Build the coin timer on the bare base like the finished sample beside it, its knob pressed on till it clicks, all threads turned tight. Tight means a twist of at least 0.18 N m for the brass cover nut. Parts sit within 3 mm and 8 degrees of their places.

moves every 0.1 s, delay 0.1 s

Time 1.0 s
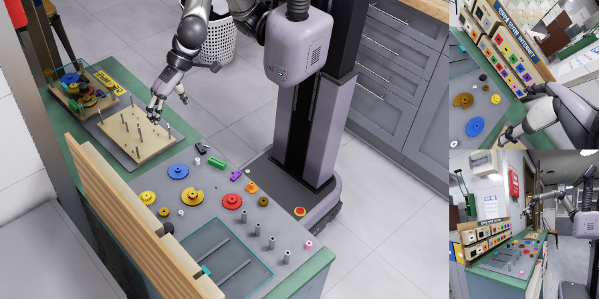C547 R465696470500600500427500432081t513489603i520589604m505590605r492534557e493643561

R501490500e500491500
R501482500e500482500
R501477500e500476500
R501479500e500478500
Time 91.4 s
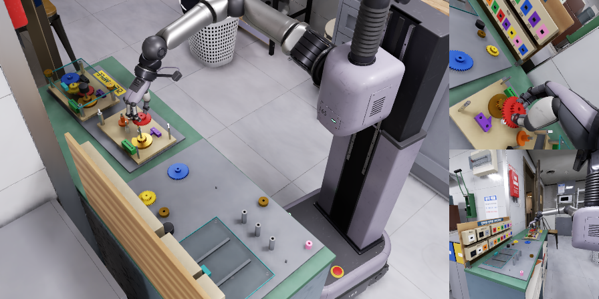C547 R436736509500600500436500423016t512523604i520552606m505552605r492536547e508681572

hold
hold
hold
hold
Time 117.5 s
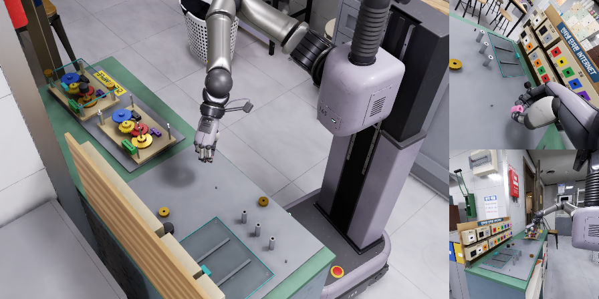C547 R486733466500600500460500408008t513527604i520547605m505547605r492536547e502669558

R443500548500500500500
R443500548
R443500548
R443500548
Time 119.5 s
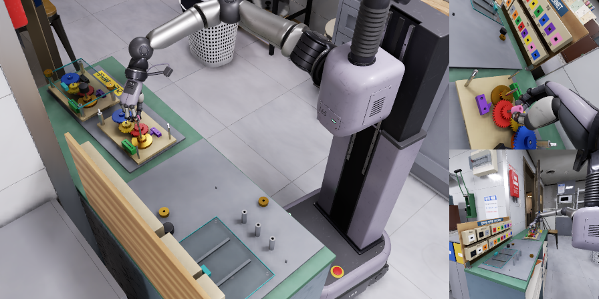C547 R433740511500600500461500408008t512527604i520547605m505548606r492536547e504684568

R502501497499500503500
R502502497
R501503498500500502500
R501504499t501507498m500496498
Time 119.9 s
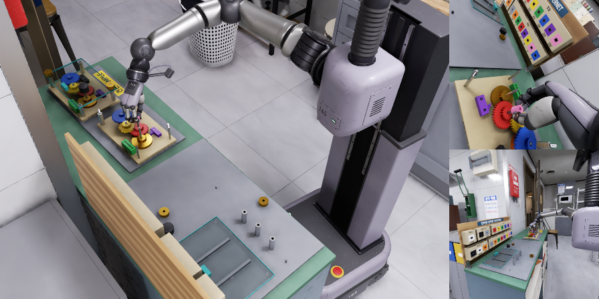C547 R433741511498600499461498408008t512527604i520547605m505548606r492536547e504684569

R501505499i499497499
R501509499
R501513499
R501513500m500496498
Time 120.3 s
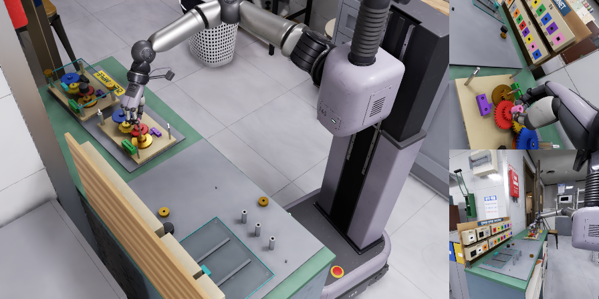C547 R433743510497600500461499408008t512527604i520548605m505547605r492536547e504685569

R501509500
hold
Rt501508498i499496499
hold
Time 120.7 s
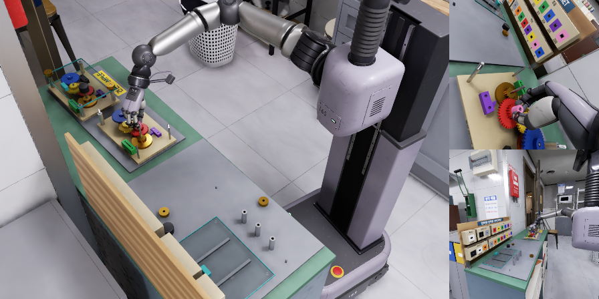C547 R433746511497600500460499408008t512527604i520548605m505547605r492536547e504685568

hold
R501499499t501504499i500498499m500498499
Rt499500500i500500499m500499500
R501498499t500498500i500502500m500501500
Rt500497500i500503500m500503500
Rt500497500i500504501m500504500
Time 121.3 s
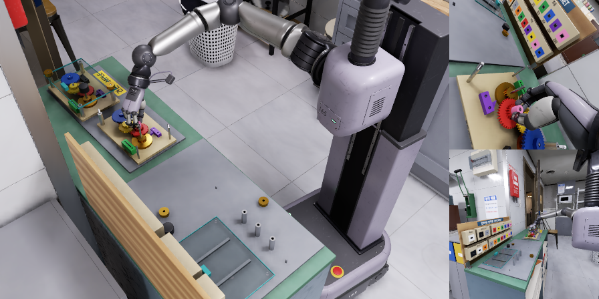C547 R433746511497600500460499408010t512525604i520548605m505548606r492536547e504685568

R501495499t500493500i500510500m500511500r500499502
R502479498t500495500r500499504e503499504
R506464495t500499500i500504500m500505500r500498505
R519463482500499500500i500501500m500501500r500499505
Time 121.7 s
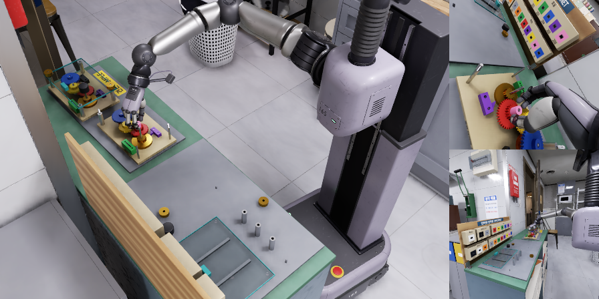C547 R433744510497600500461499408025t512519604i520557605m505557605r492535549e504685569

R534472467r500499504
R545484455500499499500
R551492449
R554497447500499499500r500500501
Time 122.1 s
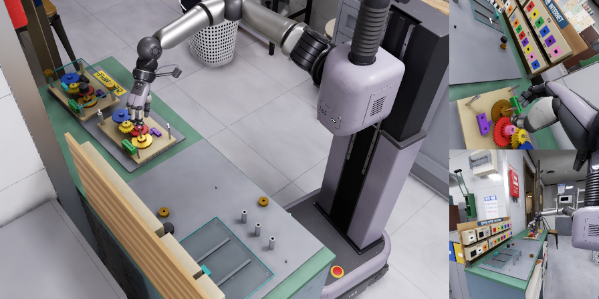C547 R441735502497600500461499408024t512521604i520557605m505558605r492534555e506683571

R554499446500499499500
R555499446
R555500446500499498500e492482480
R555499446e490480474
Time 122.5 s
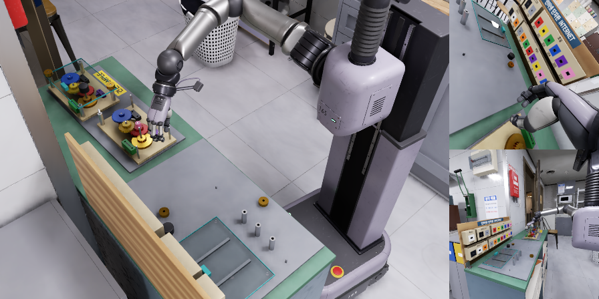C547 R457734485498600500462499408024t512521604i520558605m505558605r492534555e505678568

R555500446e489479468
R555500446500499499500e490474462
R555500446e491472456
R555499446e492473451
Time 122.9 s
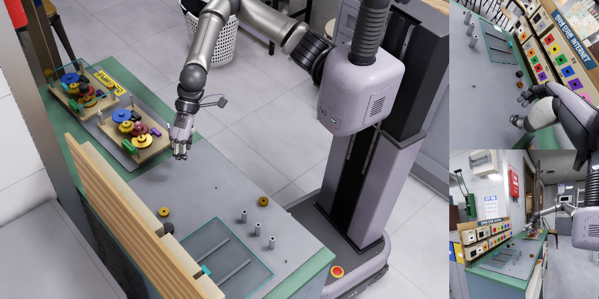C547 R474734468499600501463500407024t512521604i520558605m505558605r492534555e502671559

R555499446499499499500
R556500446499499499500
R555501446
R555502447500499500500e502486438
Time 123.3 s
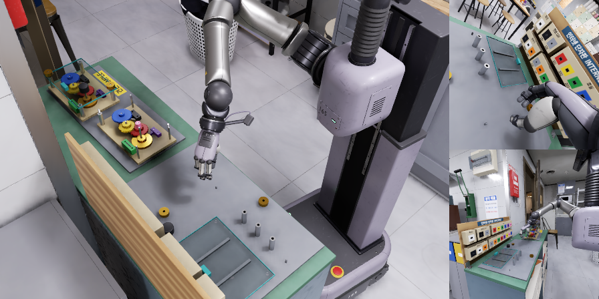C547 R491734451500600500464500407024t512521604i520558605m505558605r492534555e500663542

R552506449500499500500
R543518459
R531529470499499500500
R518528483
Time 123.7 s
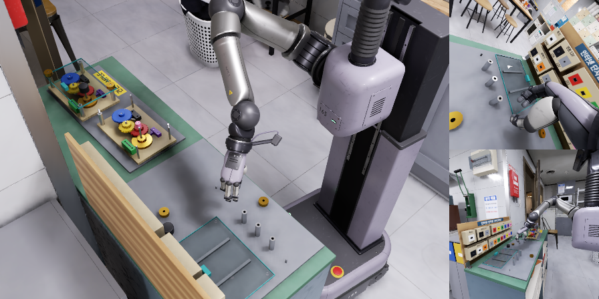C547 R507736435500600501465501406024t512521604i520558605m505558605r492534555e500659523

R509519492
R504509497
hold
hold
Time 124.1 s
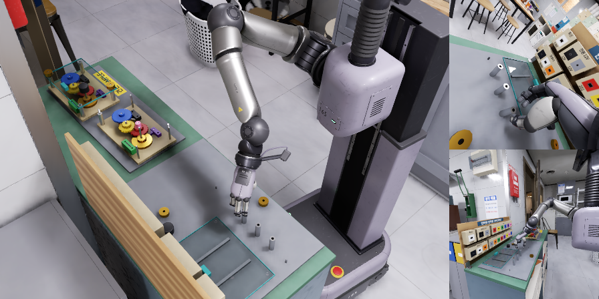C547 R511743430500600500465500406024t512521604i520558605m505558605r492534555e500662515

hold
hold
R500505500
R500509500
R500513500
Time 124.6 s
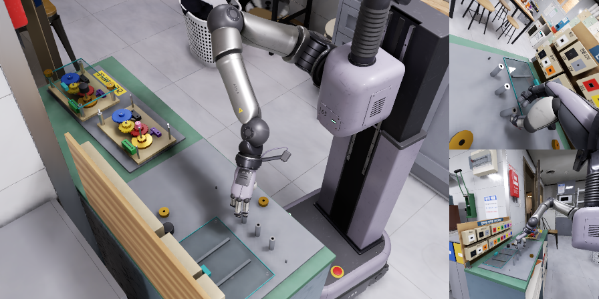C547 R511744430500600500465500406024t512521604i520558605m505558605r492534555e499663515

R500514500t500503500i500496500m500495500
R501512500t500504500i500495500
R501509500i500495500m500495500
Rt500503501i500495500m500494500
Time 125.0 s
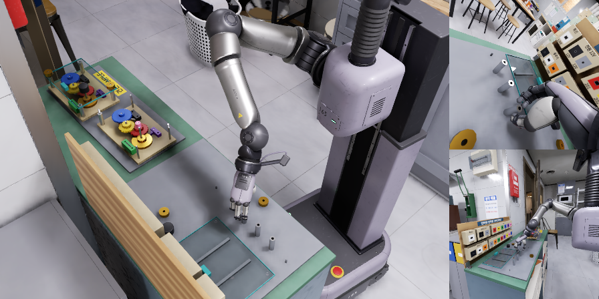C547 R511748431500600500465500406019t512523604i520555605m505555606r492534555e498665514

Rt500503500i500495500m500495500
Rt500504500i500494500m500494500
Rt500505500i500494500m500494500
R501500500t500505500i500494500m500494500
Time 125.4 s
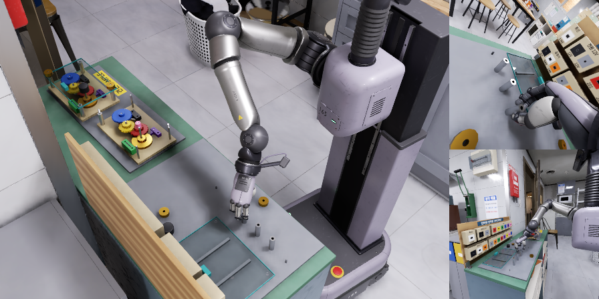C547 R511749431500600500465500406010t512526604i520549606m505549606r492534555e498666514

Rt501502499i499498499m500499499
Rt501507497i498497498m500498497r500500499
Rt501511495i498495497m500496496r500500497
R500497500t501512496
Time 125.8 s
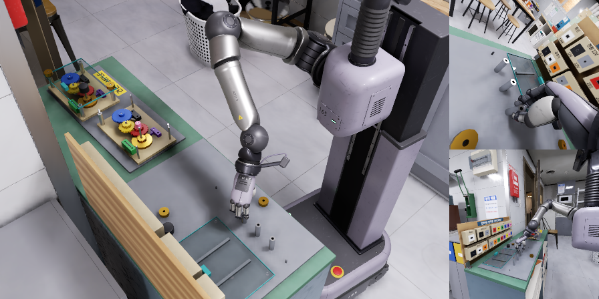C547 R511750431500600500465500406007t513527605i520547606m505547605r492534555e498666514

R500492500t501510497m500495498
R500477501r500500498
R499461503r500500498e508477515
R494450508r500500498e510473526
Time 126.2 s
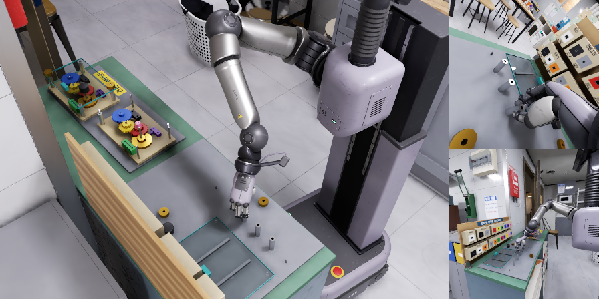C547 R511748431500600500465500406006t512529604i520547605m505547605r492534552e498665514

R489447516e509475536
R480454528r500500498
R473463539
R466476547500499500500
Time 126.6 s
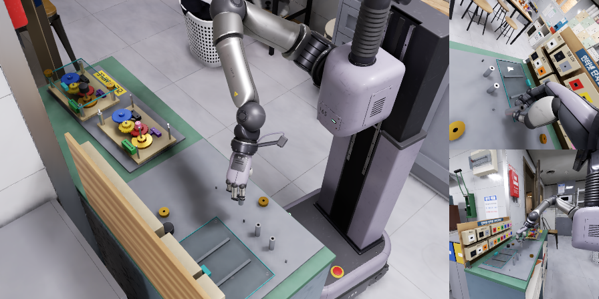C547 R507732435500600500465500406005t512529604i520547605m505547605r492534550e501657524

R462487552r500501498e500515566
R460494555e501524565
R459499556501499500500e504529564
R459499556e508532560
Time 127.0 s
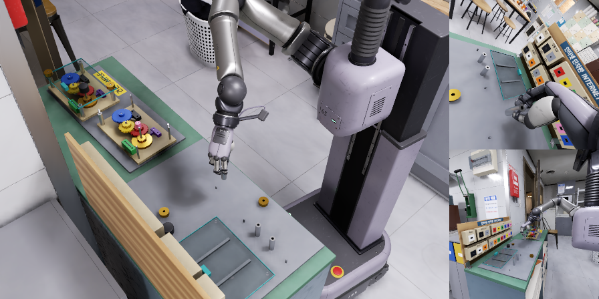C547 R496726451500600499466499406005t512529604i520547605m505547605r492534548e502660545

R459500556501499500500r500501499
R459500556
R459500556500498500500
R459500556
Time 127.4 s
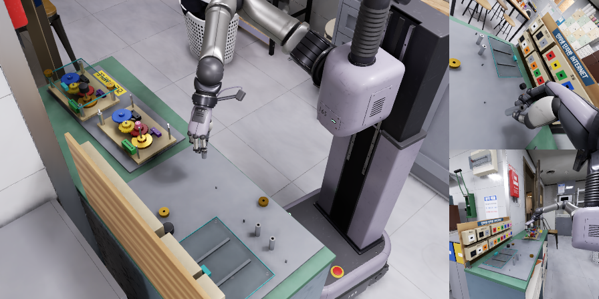C547 R483726469500600500467500406005t512529604i520547605m505547605r492535547e505670563

R458499556
R458500557501499500500
R459501556501499500500
R462504553
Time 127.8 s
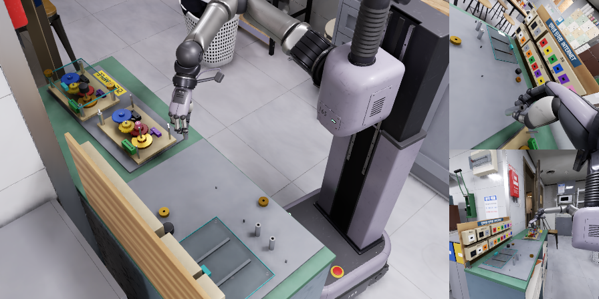C547 R469726487500600499468499405005t512529604i520547605m505547605r492536547e510680575

R466508547
R476509533
R487507518
hold
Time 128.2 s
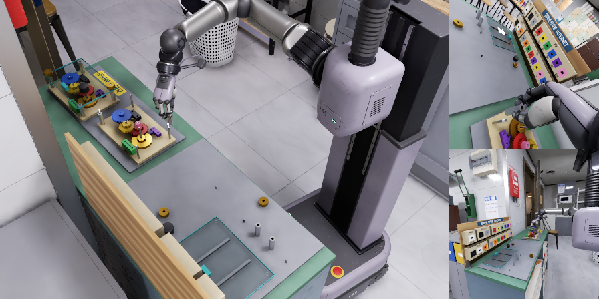C547 R458728503500600500469500405005t512529604i520547605m505547605r492536547e514686579

hold
hold
hold
R500501499500500501500
R500502498499500501500
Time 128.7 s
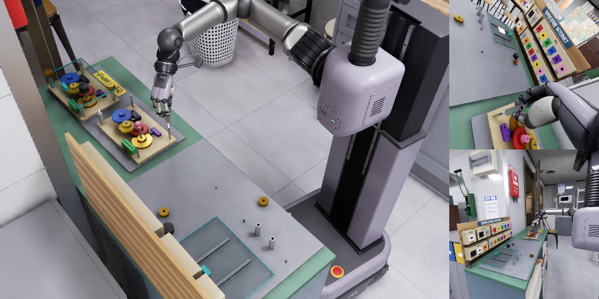C547 R457729505500600500469500405005t512529604i520547605m505547605r492536547e514687580

R500503498
R500504499
R500504499
R500506499
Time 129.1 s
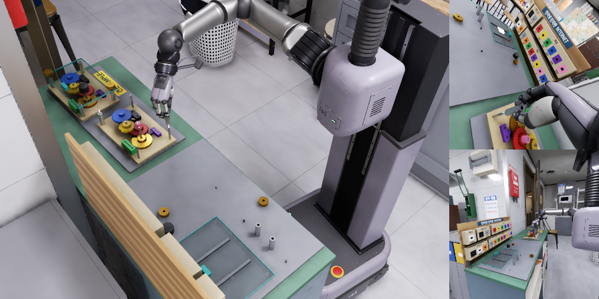C547 R457730504499600499469499405005t512529604i520547605m505547605r492536547e514687580

R501510499
R501516499
R501520500
R501523500
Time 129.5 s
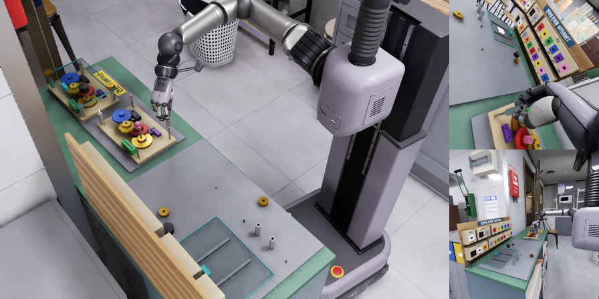C547 R457733504499600499469499405005t512529604i520547605m505547605r492536547e514688580

R501523500
R501523499
R501523499
R500522499
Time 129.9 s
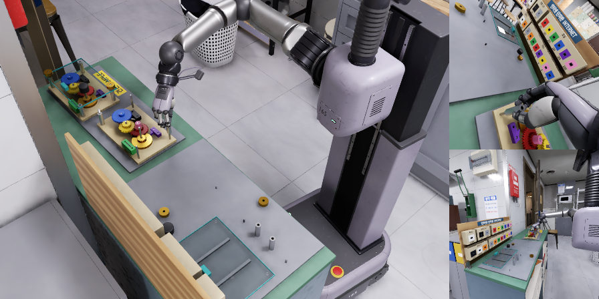C547 R457740504500600499469499405005t512529604i520547605m505547605r492536547e514689580

R500517500
R500511500
hold
R501502499
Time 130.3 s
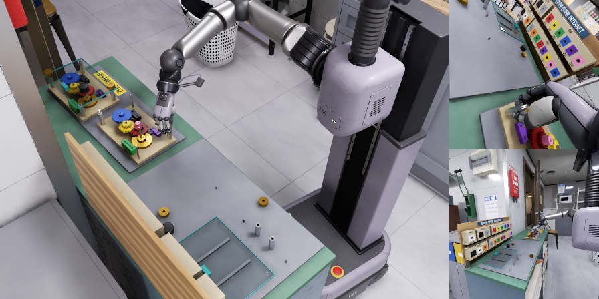C547 R457747504499600499469499405005t512529604i520547605m505547605r492536547e513689579

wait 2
Rt501507498i499496498m500496498
R501499500t500502500i500499500m500499500
Rt500499500i500501500m500501500
Rt500498500i500502500m500502500
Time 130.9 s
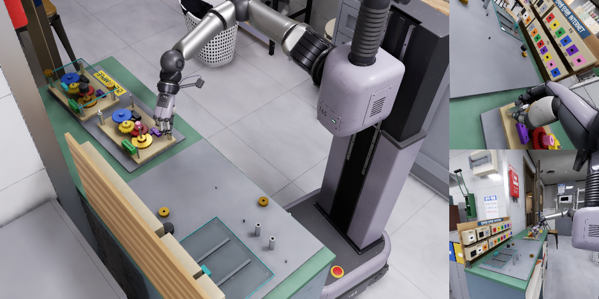C547 R457747504499600499469499405007t512528604i521547605m505547605r492536547e513689579

R500499499t500497500i500503500m500503500
R500495499t500496500i500504500m500504500
R501480499t500493500i500510500m500511500r500499504
R503464496t500496500i499508500m500508500r500499505
R513461484r500500506
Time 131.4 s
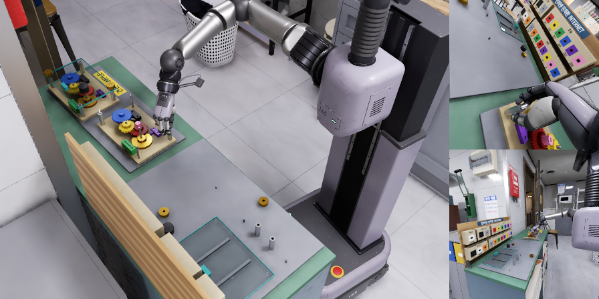C547 R457745504499600499469499405017t512523604i521553605m505553605r492535547e513689579

R524468469r500499505
R534481455500501500500r500499504e492486490
R540490447500502500500e488483485
R544497444e485476478
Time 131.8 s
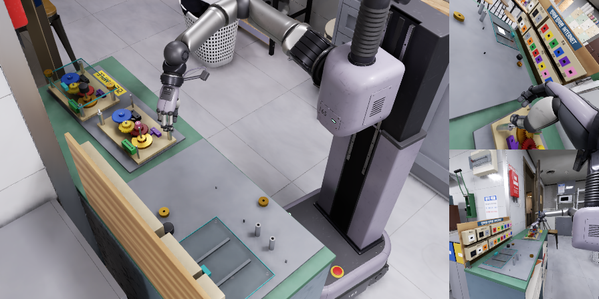C547 R462735497499600499468499405024t512521604i520558605m505558605r492534554e512686578

R545499442500502500500e482472471
R546499442
R546500442500502499500
R546500442
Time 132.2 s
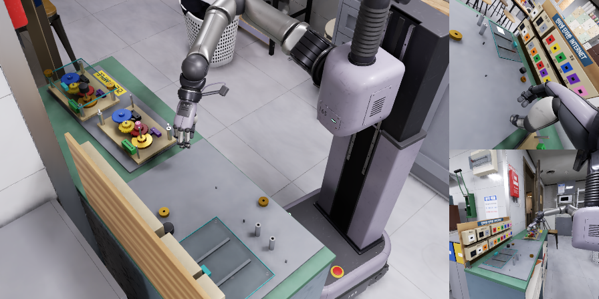C547 R475734479499600500466500406024t512521604i520558605m505558605r492534555e507678570

R546500442500502499500e483468445
R546500442
R546500442
R546500442499502499500
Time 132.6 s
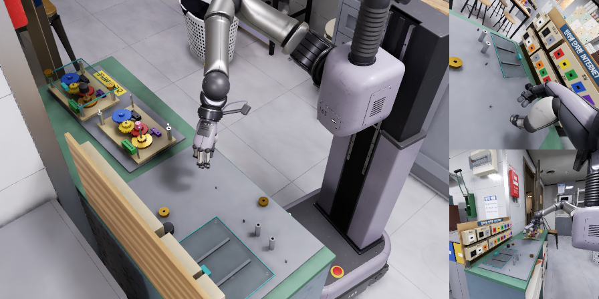C547 R489734460499600500465500406024t512521604i520558605m505558605r492534555e501667553

R545500442
R545499442499502500500e501488431
R545500442500502500500e504493431
R545502443500502500500
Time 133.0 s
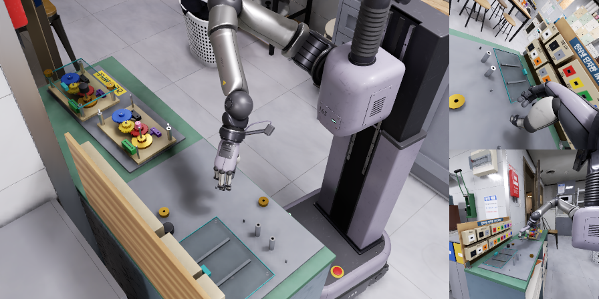C547 R503734442500600500463500407024t512521604i520558605m505558605r492534555e499660532

R543507446
R535518456499501500500
R526528469499501500500
R515527482
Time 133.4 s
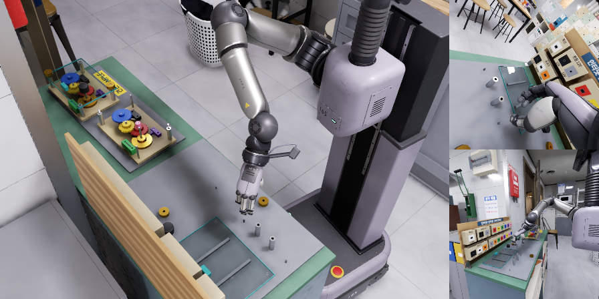C547 R516736425500600501461501408024t512521604i520558605m505558605r492534555e502660511

R507519492
hold
hold
hold
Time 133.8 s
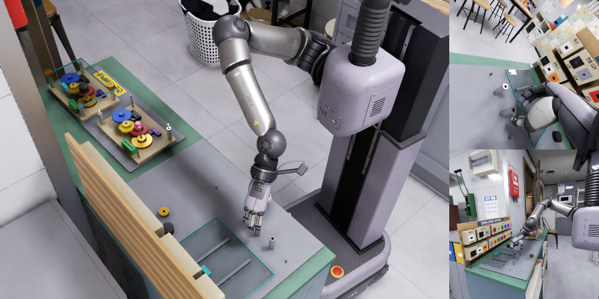C547 R519743420500600500461500408024t512521604i520558605m505558605r492534555e503663503

hold
R501505500
R501510500
R501513500
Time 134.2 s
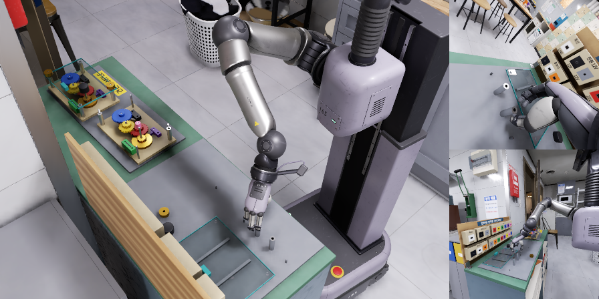C547 R519744420500600500461500408024t512521604i520558605m505558605r492534555e503663503

R501514500t500503500i500495500m500496500
R500512500t500504500m500495500
R500509500i500495500m500495500
Rt500503500i500494500m500495500
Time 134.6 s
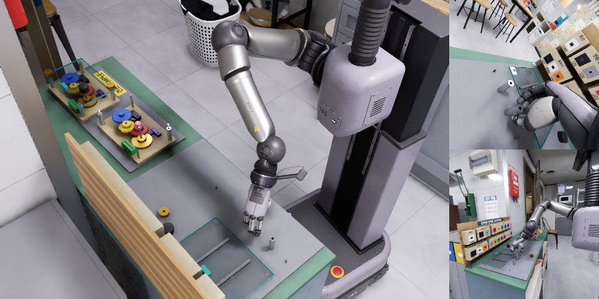C547 R519749420500600500461500408017t512524604i520554605m505554605r492534555e502666502

Rt500503500i500494500m500495500
Rt500503501i500494500m500495500
R501500500t500504501i500494500m500495500
Rt500504500i500494500m500494500
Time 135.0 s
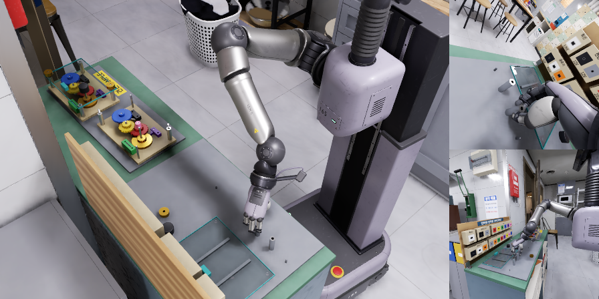C547 R519750420500600500461500408009t512526605i520548606m505549606r492534555e502667501

Ri500498499m500498499
Rt501508497i499497498m500497498r500500499
Rt501512496i498495497m499496497r500500497
R501497500t502512495
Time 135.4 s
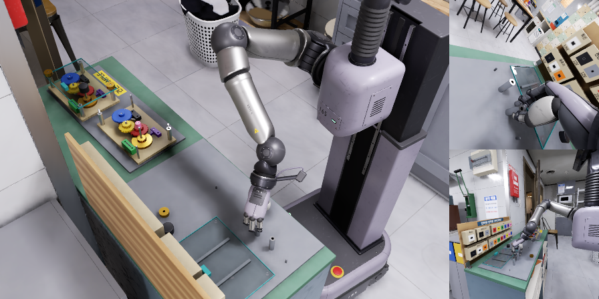C547 R519750420500600500461500408006t512528605i520547606m506547606r492534555e502667501

R501492500t501511496
R500476501m500495497r500500498e502488509
R498460503t501510497i499493497r500500498e504479517
R492449511500501500500r500500498e504474529
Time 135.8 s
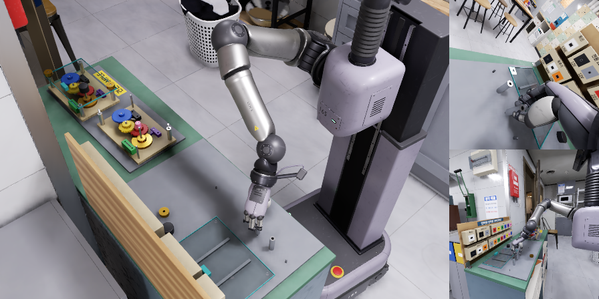C547 R519746421500600500461500408005t512529604i520547606m505547605r492534552e502666502

R485447519e502474539
R475455532500501500500i498494498r500500498e498480550
R467466542500502500500e495489559
R461480550e493498564
